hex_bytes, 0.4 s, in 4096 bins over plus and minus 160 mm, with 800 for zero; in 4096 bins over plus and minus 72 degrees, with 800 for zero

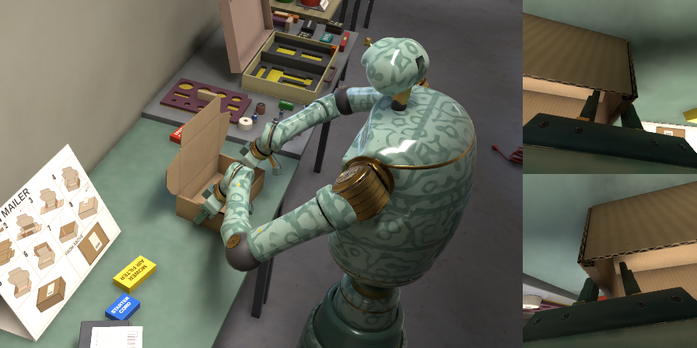R 65 1276 1662, -43 87 25, -43 5 -90, 34. L -39 1279 1434, -46 87 19, -43 -3 -90, 34. Base. Camera 2115, 7 61 79, 99 -11 0

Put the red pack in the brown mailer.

70474C4E4800800800AFF71D88E4E1809862840B0C800800800
